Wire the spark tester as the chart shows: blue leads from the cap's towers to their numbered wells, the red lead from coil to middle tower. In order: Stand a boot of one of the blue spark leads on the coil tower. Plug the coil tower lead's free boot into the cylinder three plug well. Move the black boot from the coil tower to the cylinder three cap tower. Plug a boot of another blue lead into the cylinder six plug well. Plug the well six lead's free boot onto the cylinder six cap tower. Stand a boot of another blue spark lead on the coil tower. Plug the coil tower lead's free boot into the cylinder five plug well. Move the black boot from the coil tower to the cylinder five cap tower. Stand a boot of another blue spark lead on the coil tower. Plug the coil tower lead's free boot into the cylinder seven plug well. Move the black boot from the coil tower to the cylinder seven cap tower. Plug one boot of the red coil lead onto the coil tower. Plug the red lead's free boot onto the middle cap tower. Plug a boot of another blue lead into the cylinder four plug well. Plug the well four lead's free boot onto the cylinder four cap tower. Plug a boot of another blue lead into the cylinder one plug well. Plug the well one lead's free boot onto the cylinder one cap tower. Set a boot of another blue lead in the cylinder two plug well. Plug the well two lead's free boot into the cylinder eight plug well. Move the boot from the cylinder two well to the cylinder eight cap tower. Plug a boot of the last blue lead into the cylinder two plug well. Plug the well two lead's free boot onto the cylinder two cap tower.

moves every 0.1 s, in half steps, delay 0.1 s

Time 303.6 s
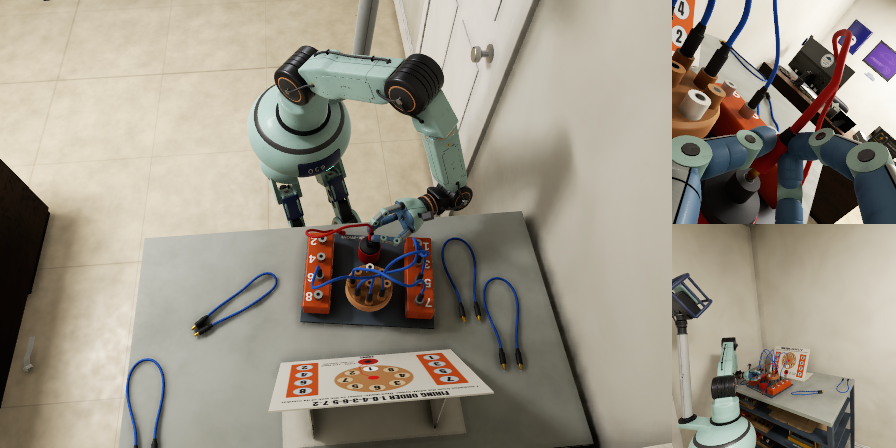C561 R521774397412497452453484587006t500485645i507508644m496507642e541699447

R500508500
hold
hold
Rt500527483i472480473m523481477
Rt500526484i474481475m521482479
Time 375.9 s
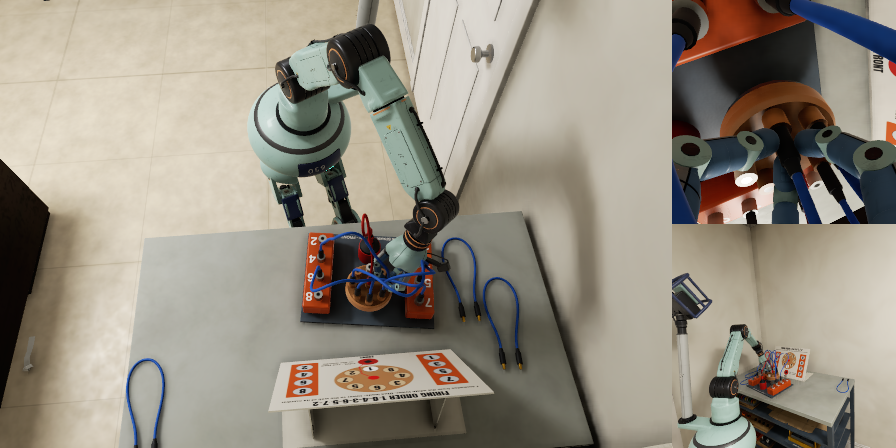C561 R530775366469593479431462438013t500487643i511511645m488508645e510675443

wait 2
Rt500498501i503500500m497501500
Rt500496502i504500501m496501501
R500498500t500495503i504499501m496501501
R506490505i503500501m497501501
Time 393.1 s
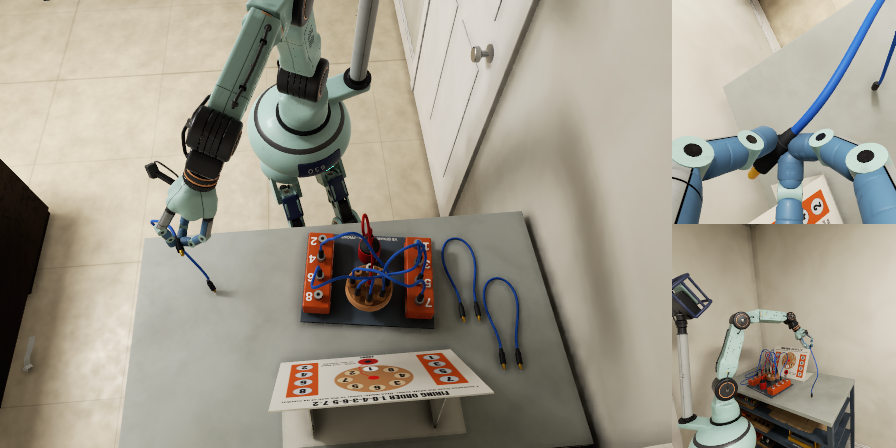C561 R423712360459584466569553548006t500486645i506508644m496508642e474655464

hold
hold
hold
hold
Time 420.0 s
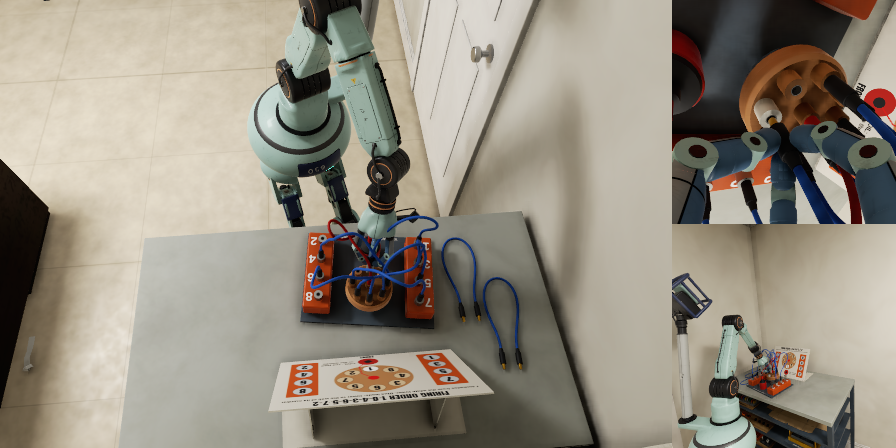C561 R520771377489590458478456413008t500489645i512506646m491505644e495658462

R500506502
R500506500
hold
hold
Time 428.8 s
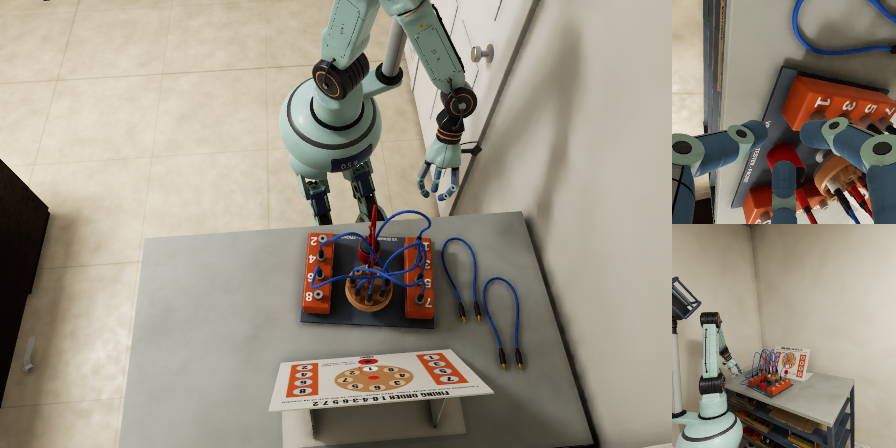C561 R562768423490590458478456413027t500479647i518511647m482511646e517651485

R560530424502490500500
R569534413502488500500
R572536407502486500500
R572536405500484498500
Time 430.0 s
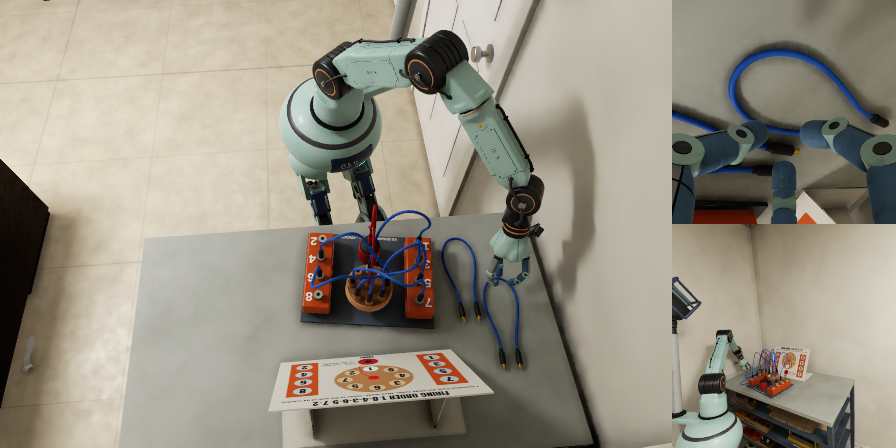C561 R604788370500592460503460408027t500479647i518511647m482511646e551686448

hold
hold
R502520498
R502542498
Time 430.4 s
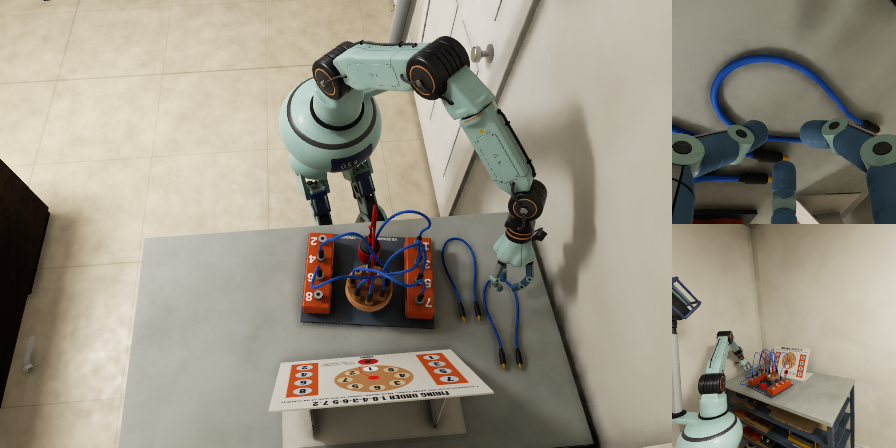C561 R605788369502591460503460409027t500479647i518511647m482511646e552687447

R502550498
R502544500
R500534500
R500524500
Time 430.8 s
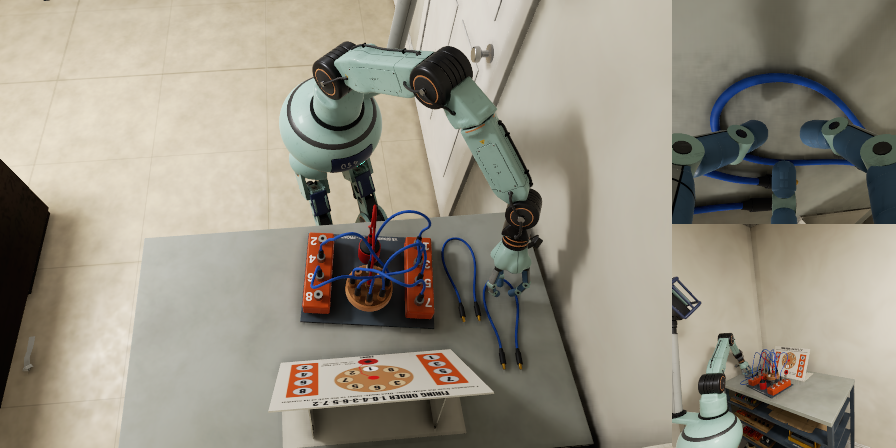C561 R606798368502591460503460409027t500479647i518511647m482511646e554692445

R500512500
hold
hold
R500502520500492500500t500497501
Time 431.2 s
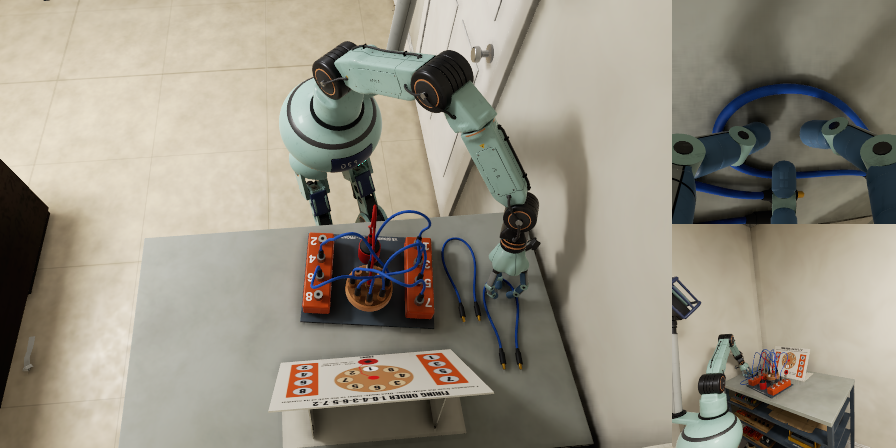C561 R606801368502591460503459409025t500481646i518511647m482511646e555694444

R501502544500484500500
R502502561502478500500t500495501
R501502568502476502500t500495502
R503500571504476502500t500495502
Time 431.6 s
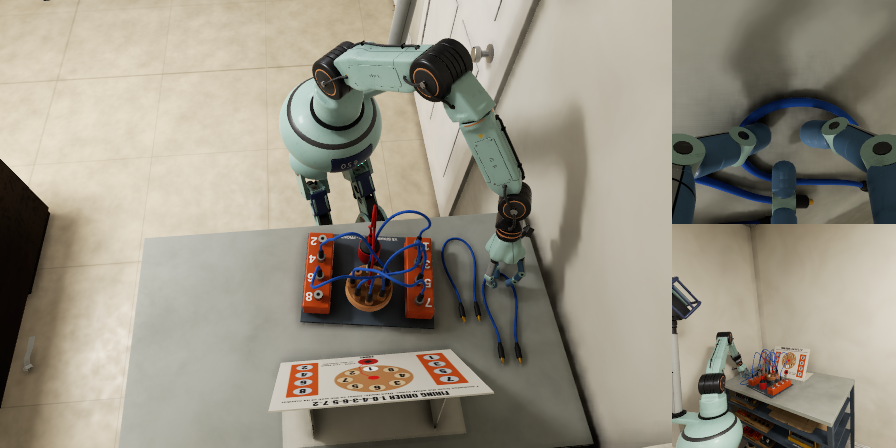C561 R606801378507592460515460410025t500481645i518511647m482511646e554689447

R503500569506476503500t500494502
R503502569508474503500t500494502
R503502569508476503500
R503502569510476505500
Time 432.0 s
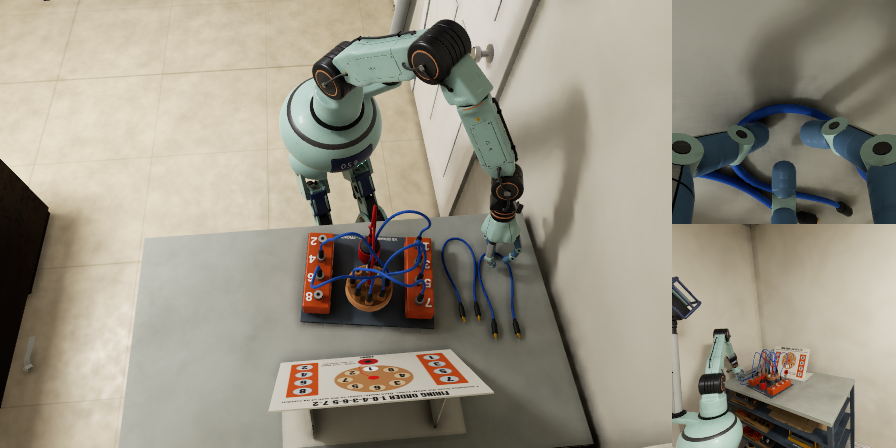C561 R607801393512593466533464413026t500479646i519511647m482511646e552682453

R503500567510476505500
R502492561512478503500t500495502
R501482546512480503500
R503462514510484505500t500501500
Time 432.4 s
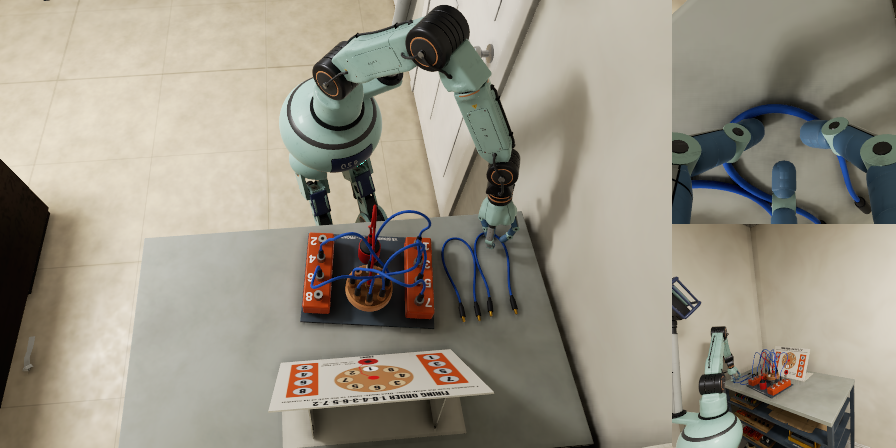C561 R607800407514596475548471417029t500475648i519511647m482511646e551677458

R504444482511486509500t500503499
R507452452514474516500t500504499
R509470429516458520500
R511482417518448520500
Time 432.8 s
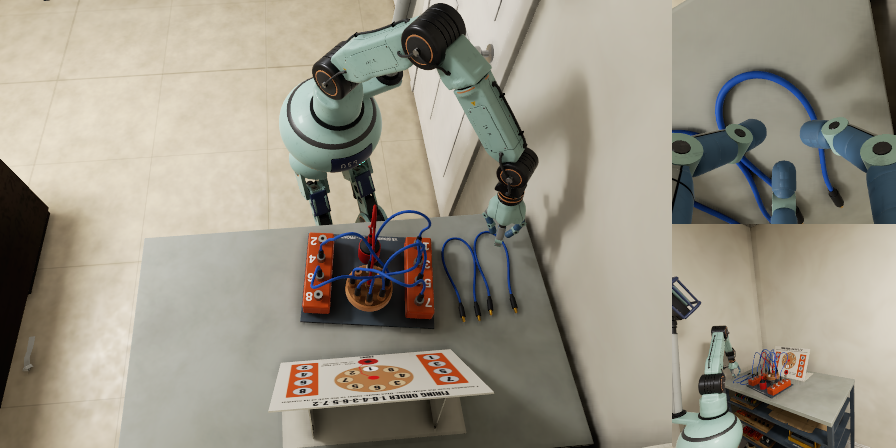C561 R608790402509599485564483425027t500478647i519511647m482511646e549676457

R511484415516446518500
R511484415513444513500
R511484413509444507500
R509484414502444502500
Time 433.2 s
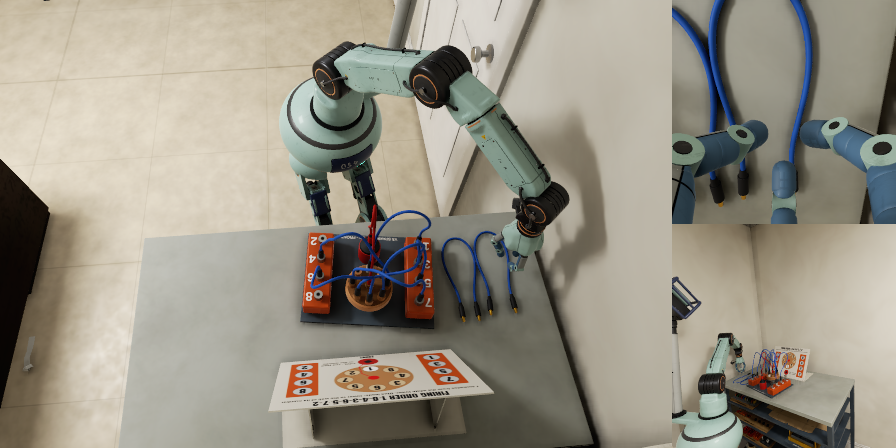C561 R610786384501600499590499457027t500479647i519511647m482511646e554691445

R509484416498446500500
R509486435498458500500
R507492450498468500500
R506492458500474500500
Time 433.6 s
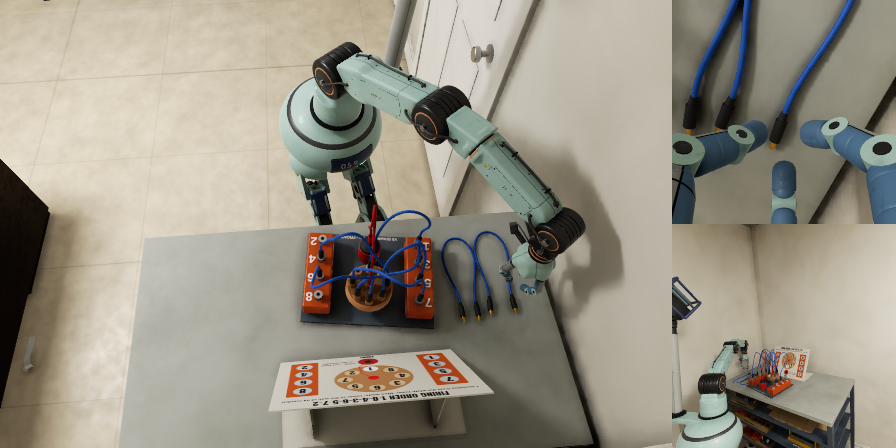C561 R612783369500600500599500488027t500479647i519511647m482511646e557710435

R503496474500484500500
hold
hold
hold
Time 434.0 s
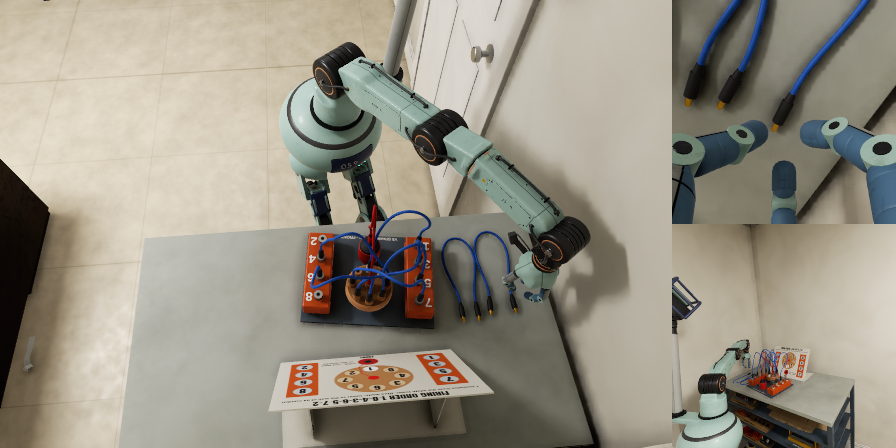C561 R612782364500600500600500501027t500479647i519511647m482511646e558724431

R506518499496496500500
R510538499494490497500
R510544499494488495500
R508546499494490495500
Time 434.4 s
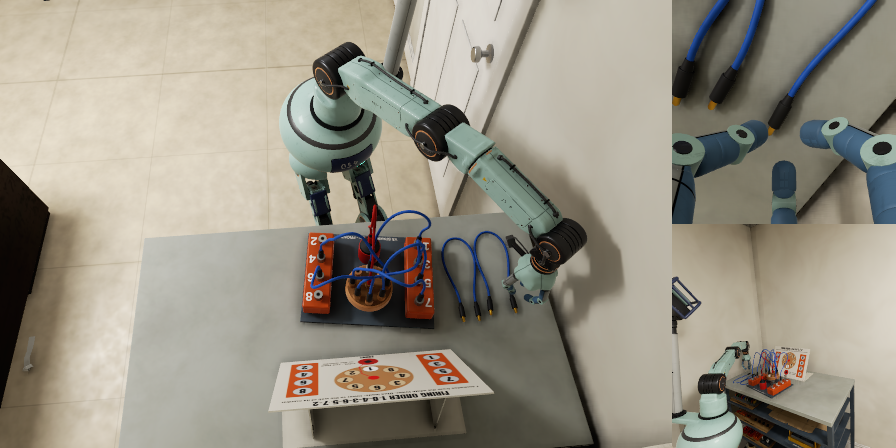C561 R614788364502600498600499506027t500479647i519511647m482511646e558721432

R504552498496494496500
R502556500498498498500
R500546500
R500532500
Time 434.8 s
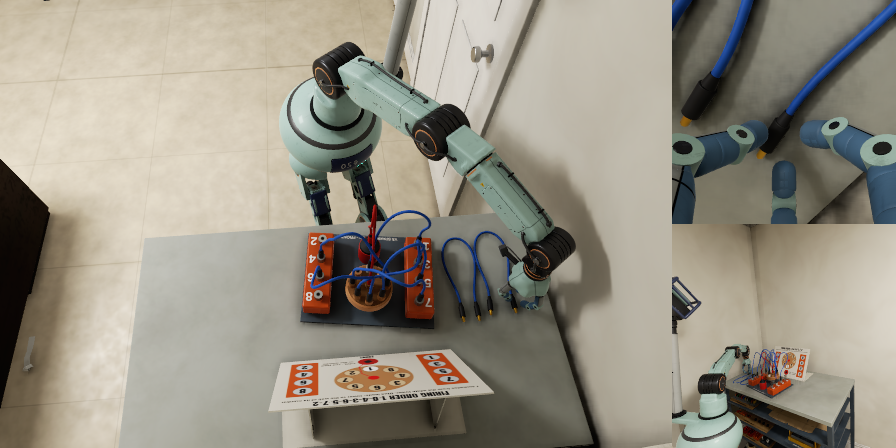C561 R615799363504600496599497510027t500479647i519511647m482511646e558721432

R500520500
R500516500
hold
hold
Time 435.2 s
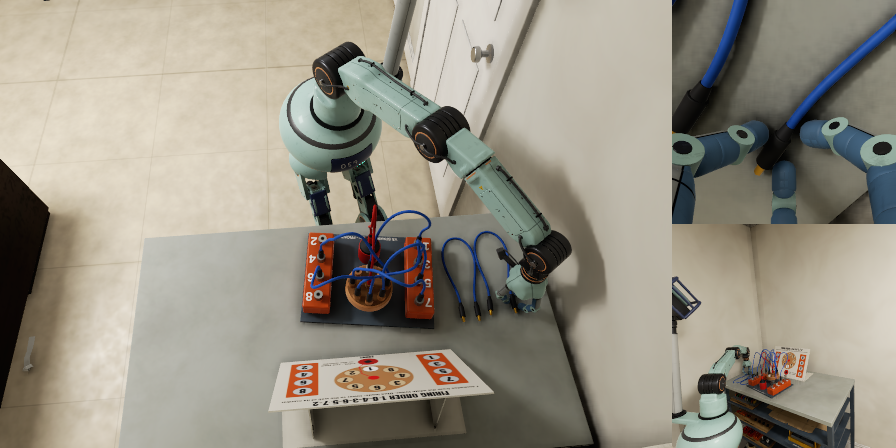C561 R615802363504600495599497510026t500479647i518511647m482511646e559723432

Rt500499500
Rt500505500i496497500m504498500
R500506500
Rm504498500
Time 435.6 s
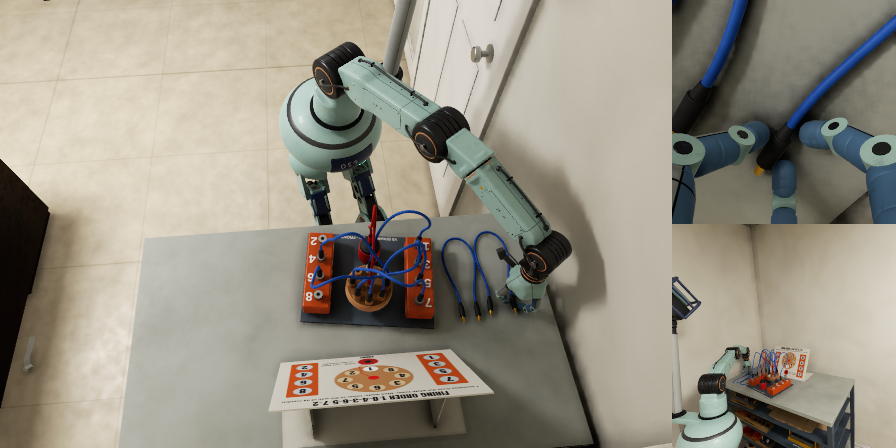C561 R615802363504600495599497510023t500481647i517510646m483510646e559723432

Rt500501500i496497500m501499500
Rt500499500i496498500m499500500
Ri496498500
Rt500508496i491495495m510493495
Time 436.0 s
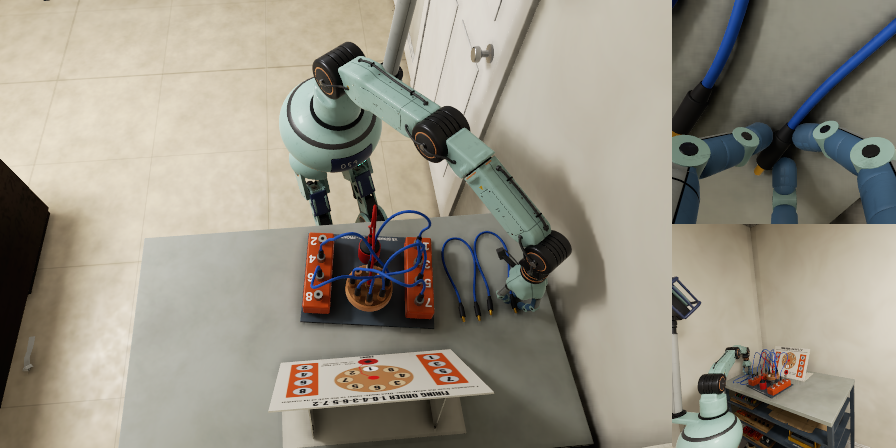C561 R615802363504600495599497510019t500482647i513507647m484510647e559722432

Rt500524487i475485481m528483481
Rt500535476i464479464m539477464
R502504500t500536474i463477459m535478462
Rt500535474m531477464
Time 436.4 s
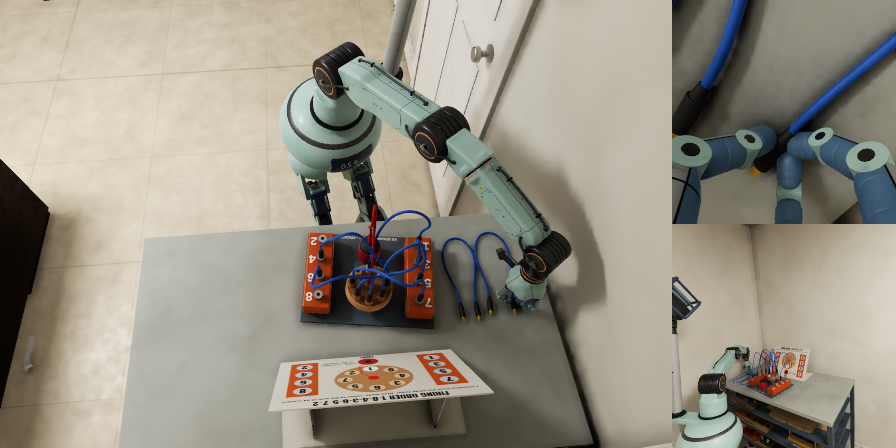C561 R615803363504600495599497510006t500486645i507507644m496508642e559723432

hold
Ri466476461
hold
hold
R500488502
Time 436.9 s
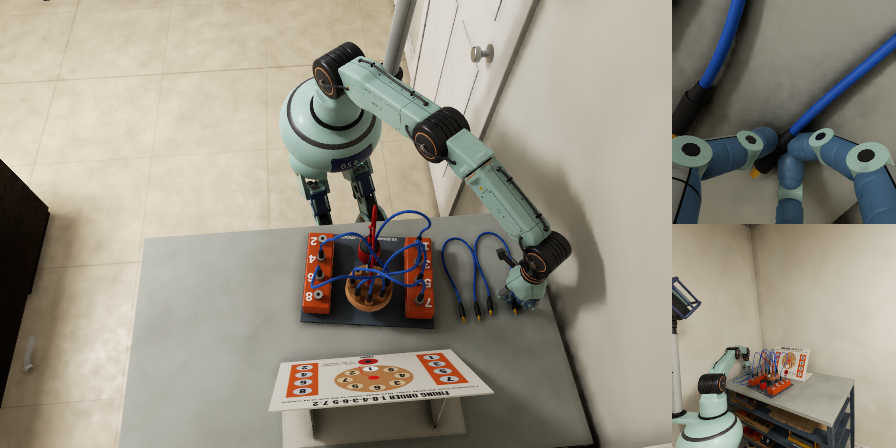C561 R615803363504600495599497510006t500486644i507508644m496508642e559723432

R500472504
R497452506498502498500t500530480i469479469m527479472
R495434508498506496500t500525484i474481476m522482479
R493416513497508494500t500525485i475481477
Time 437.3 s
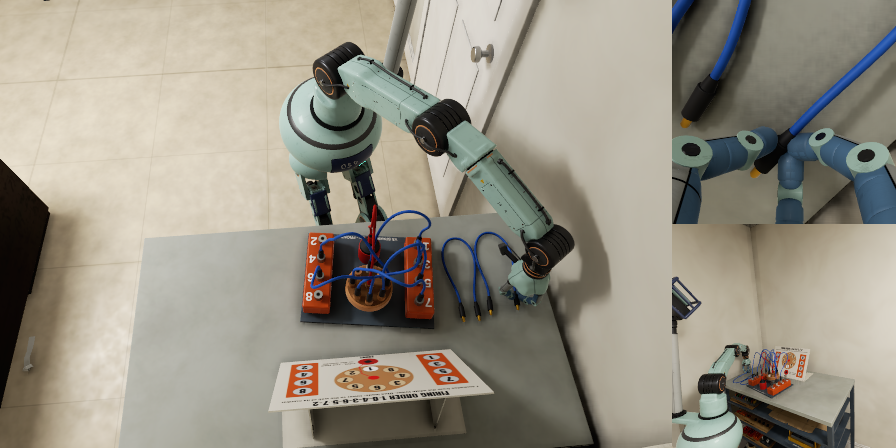C561 R614795364505600494600496509006t500486645i507508644m496508642e558717433

R492404515497510494500
R490390519495516489500t500527483i473480474m523481477
R488388523494520485500
R485384525492524481500t500525484i474481476m522482479
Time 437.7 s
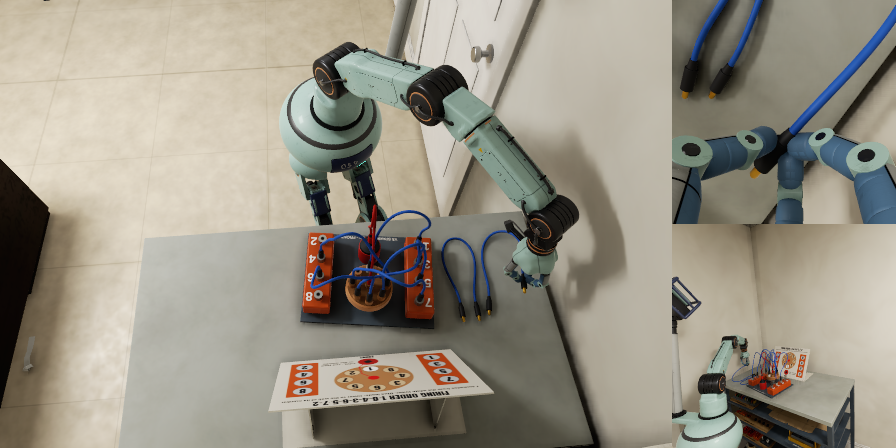C561 R613773368511599490599488499006t500486645i507508644m496508642e553698439

R485382527492528479500
R485382529494530477500
R485384529495530473500
R485380529495530471500
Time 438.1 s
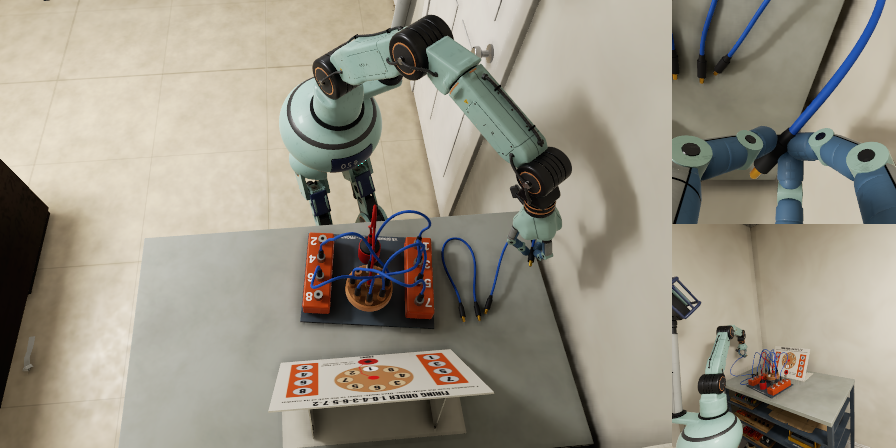C561 R610748373525595480594471479006t500486645i507507644m496508642e542677451

R483382528497530472500
R483388526497528474500
R487398525499524474500
R490416519500520478500
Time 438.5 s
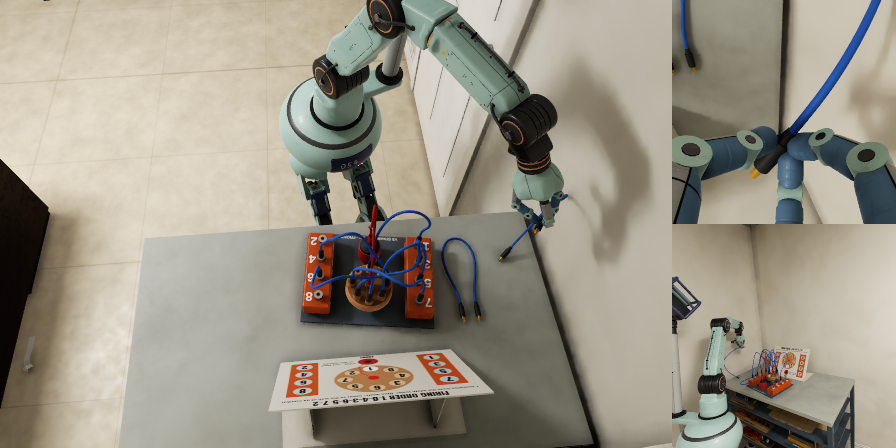C561 R607722379539587470579452461006t500486645i507507644m496508642e530662464

R493436513500514484500
R495466508501508492500t500529481i471480471m525480474
Rt500532478i468478466m528478469
Rm528478470
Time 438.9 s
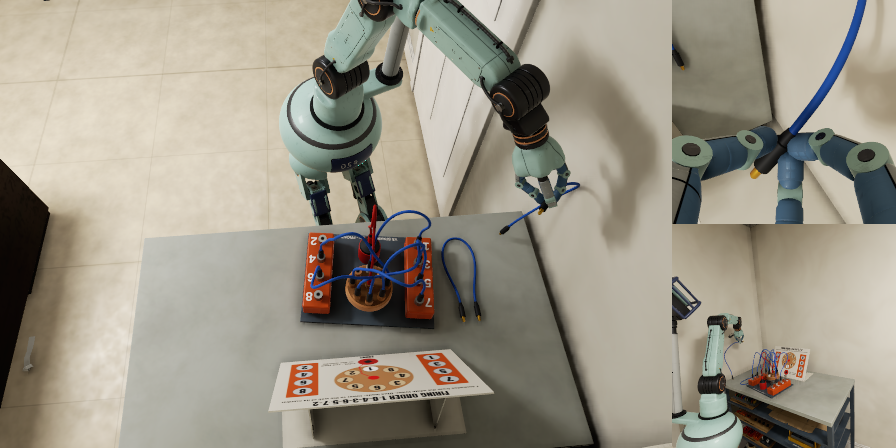C561 R605711382544583466569444454006t500486645i507508644m496508642e524657471

Rt500526484i473481475m523481478
Rt500525484i474481476m522482479
hold
hold
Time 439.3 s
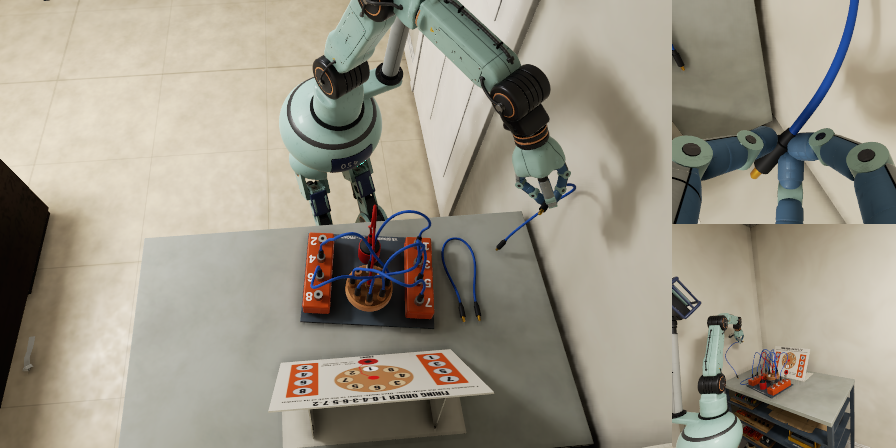C561 R605711382544583466570445454006t500486645i507508644m496508642e524657471

hold
hold
hold
hold
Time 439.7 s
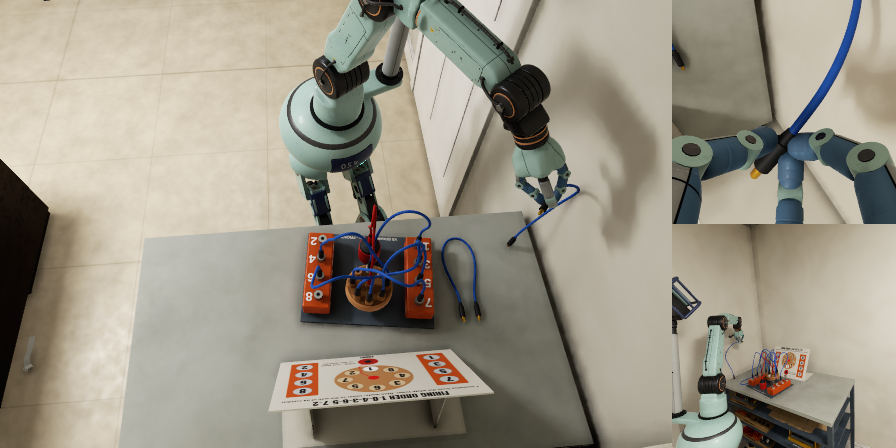C561 R605711382544583467570445454006t500486645i507508644m496508642e524657471

hold
R500500500500500498500
hold
hold
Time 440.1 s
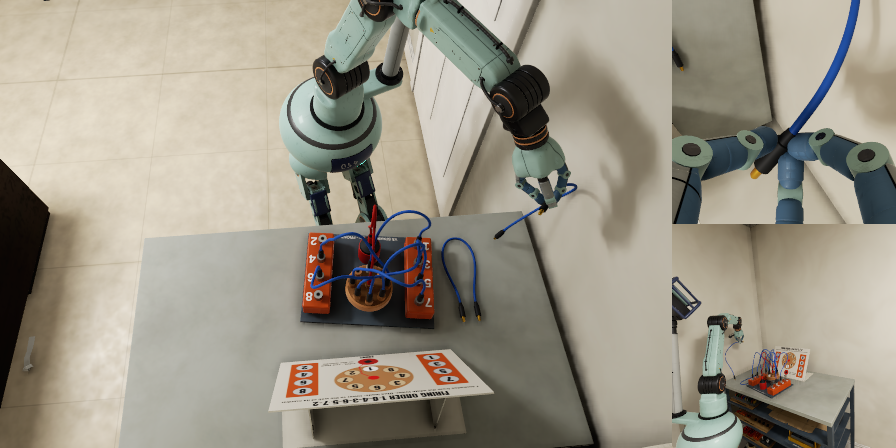C561 R605711382545583467569444454006t500486645i507508644m496508642e524657471

hold
hold
hold
hold
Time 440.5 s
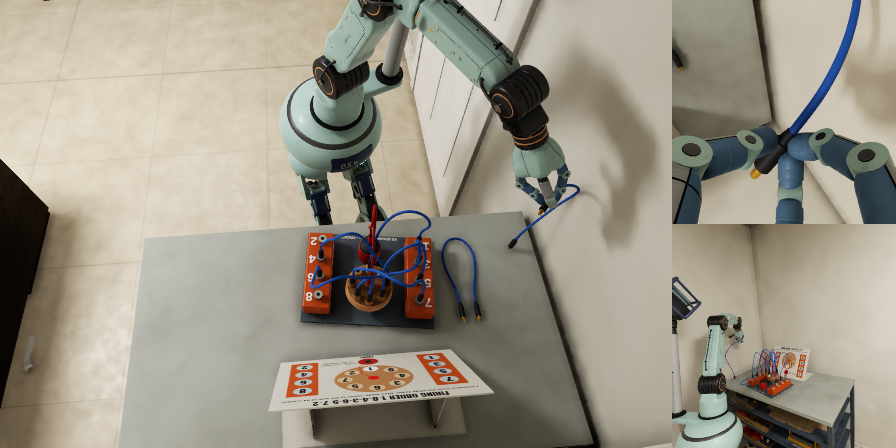C561 R605711382545583467569444454006t500486645i507508644m496508642e524657471

hold
hold
hold
hold
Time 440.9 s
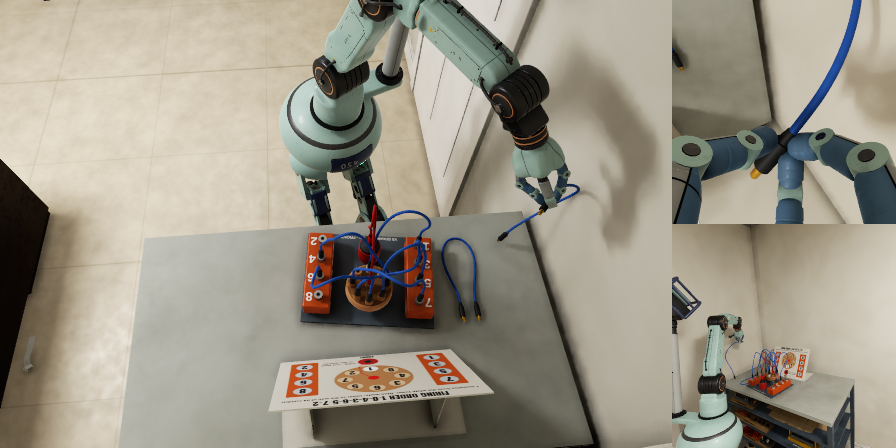C561 R605711382545583467569444454006t500486645i507508644m496508642e524657471

hold
hold
hold
hold
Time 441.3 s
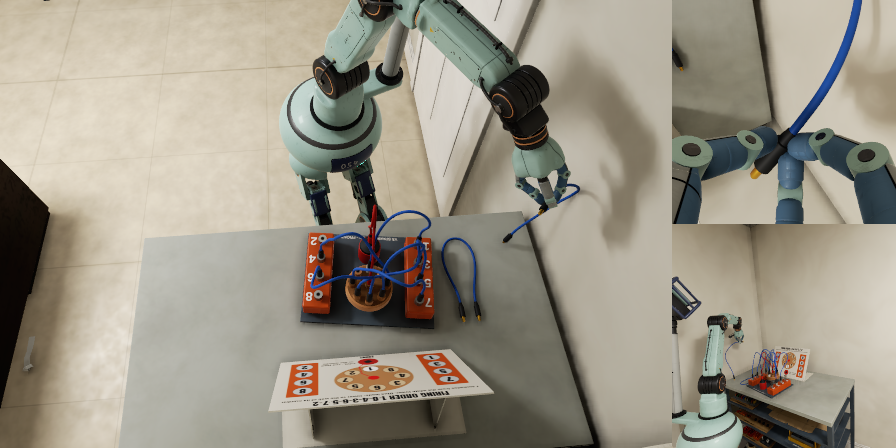C561 R605711382545583467569444454006t500486645i507508644m496508642e524657471

hold
hold
hold
hold
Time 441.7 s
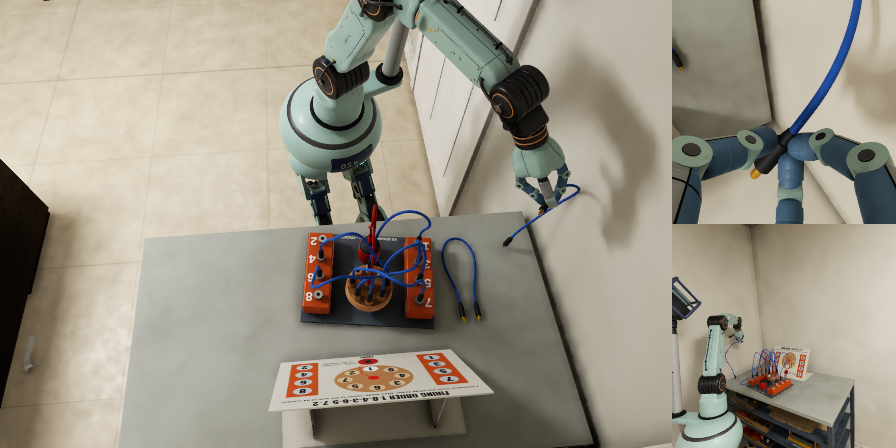C561 R605711382545583467569444454006t500486645i507508644m496508642e524657471

hold
hold
hold
hold
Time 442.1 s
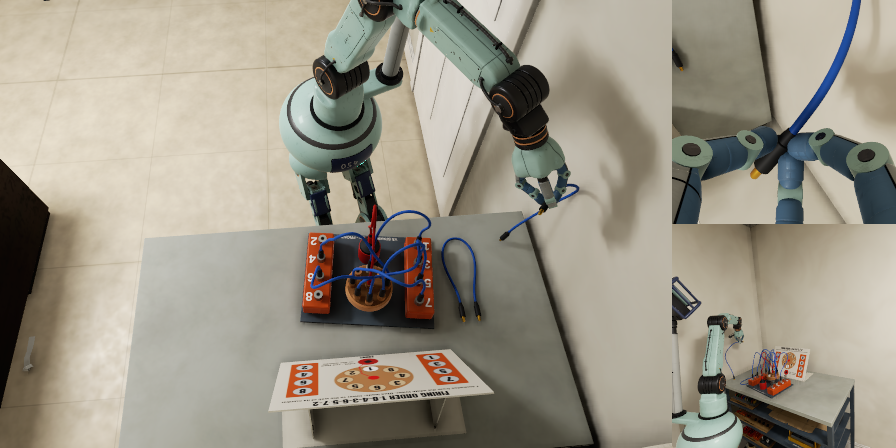C561 R605711382545583467569444454006t500486645i507508644m496508642e524657471

hold
hold
hold
hold
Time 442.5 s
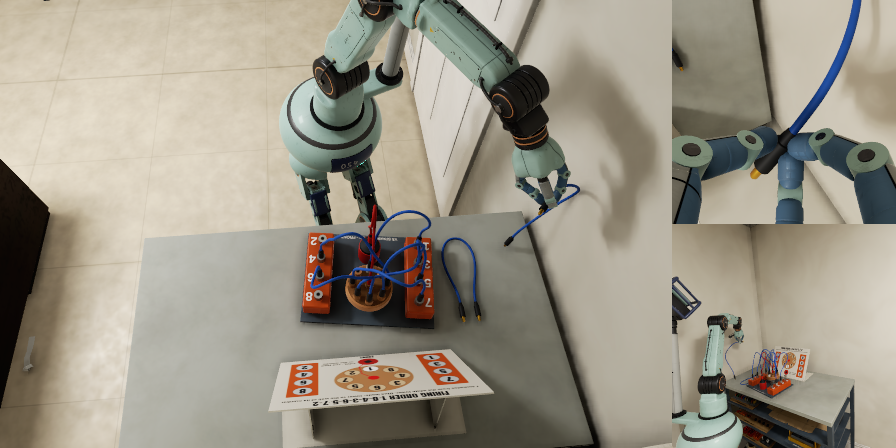C561 R605711382545583467569444454006t500486645i507508644m496508642e524657471

hold
hold
hold
hold
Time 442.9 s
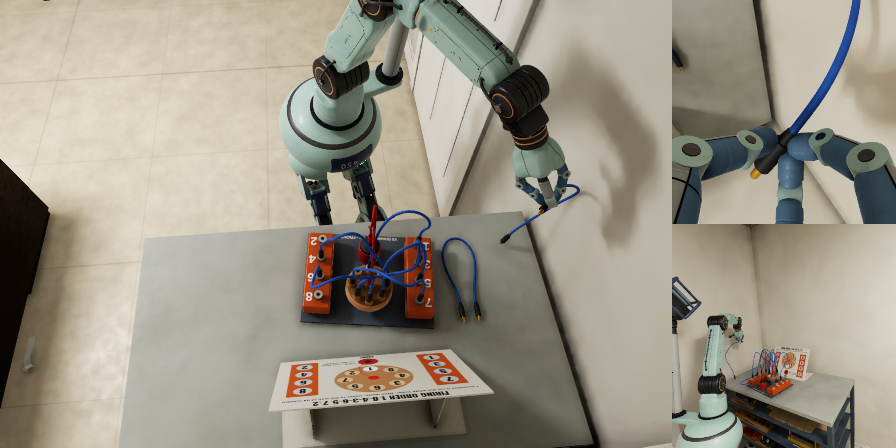C561 R605711382545583467569444454006t500486645i507508644m496508642e524657471

hold
hold
hold
hold
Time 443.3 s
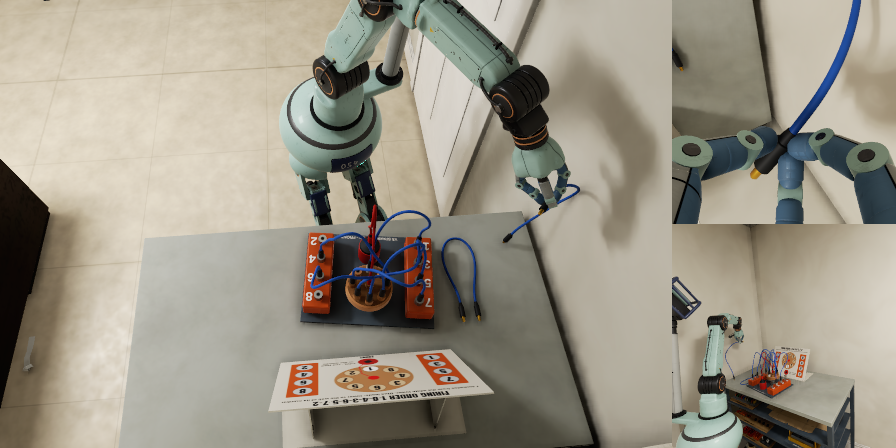C561 R605711382545583467569444454006t500486645i507508644m496508642e524657471

hold
hold
hold
hold
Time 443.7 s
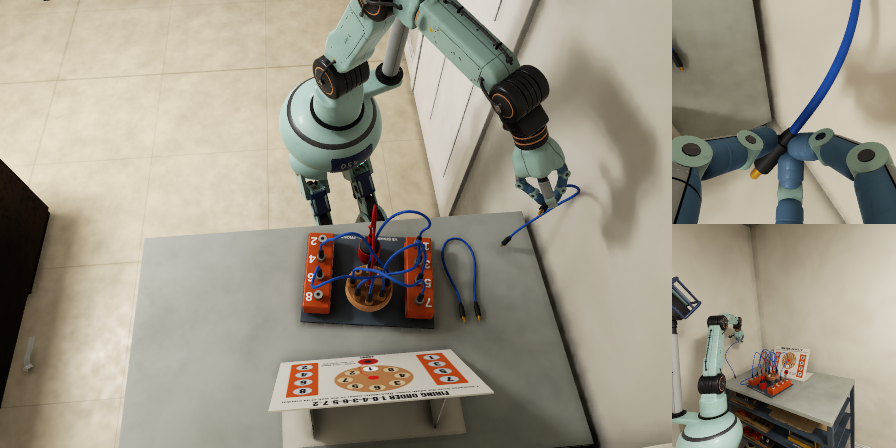C561 R605711382545583467569444454006t500486645i507508644m496508642e524657471

hold
R495490512509494493500
R488480523520486486500
R479478528522484482500
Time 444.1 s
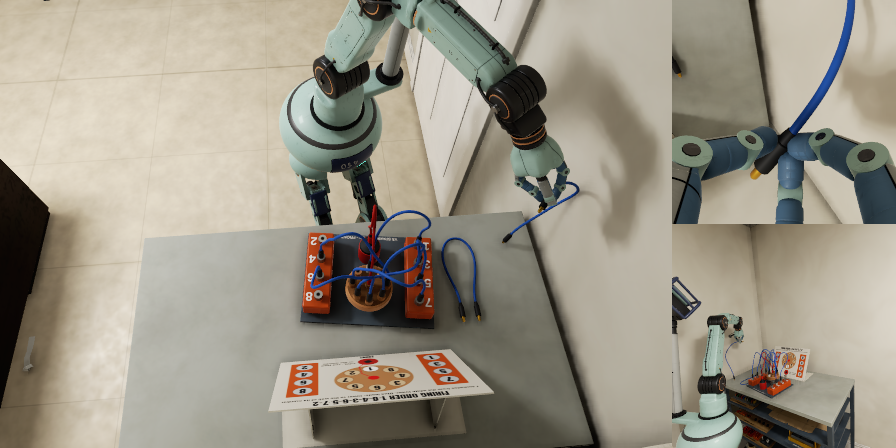C561 R605710384549583472569444454006t500486645i507508644m496508642e523657471

R473484529522484480500t500528481i471479471m525480474
R464488536525484476500t500527483i472480474m524481477
R455492544529484473500t500530480i469479469m527479472
R443492548530486465500t500533476i466477463m530477466
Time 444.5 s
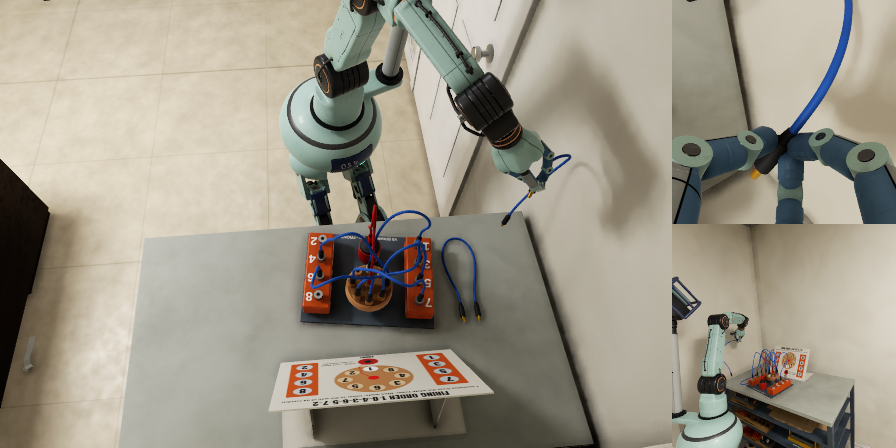C561 R598706392564576493565441452006t500486645i507508644m496508642e519656472

R432496551528492461500t500534474i465476460m531476463
R418498550524500458500m531476464
R408504549522508458500
R397510545520520462500
